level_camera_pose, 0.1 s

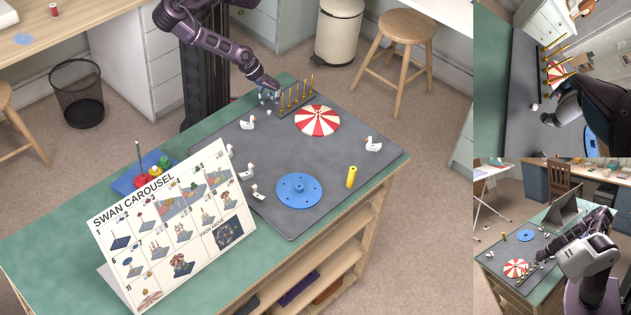R 114 1339 1480, 1 97 -26, 100 0 3, 19, tips 12 18 104, 13 61 105, 5 37 62, -8 34 55, -18 33 50. Base. Camera 2197, 0 74 68, 100 0 0
R529835620501597474600500503019t500500500i500500500m500500500r500500500l500500500 B500500500

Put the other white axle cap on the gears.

R528838620501597474600500503015t500504501i500496500
